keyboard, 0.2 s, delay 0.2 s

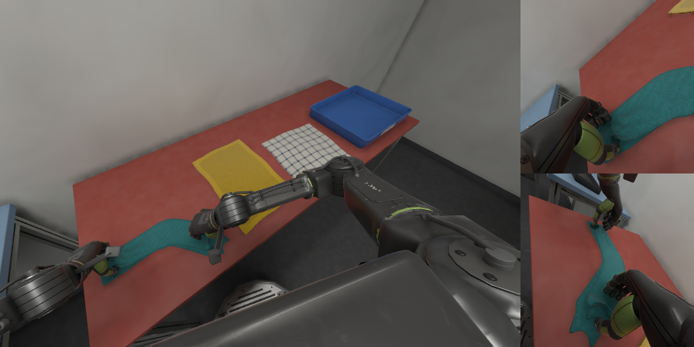R -167 580 198, 0 100 0, -98 0 18, 47, tips 15 16 124, 21 77 126, 4 77 126, -12 78 122, -27 79 109. L -439 577 122, 0 100 -1, 61 -1 -79, 40, tips 15 -19 124, 21 -74 125, 4 -74 125, -12 -74 121, -28 -77 109. Base. Camera 610, 0 78 62, 100 0 0

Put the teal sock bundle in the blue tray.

R> a27 r14 w7 q5 L> a22 r33 w12 e2 x1
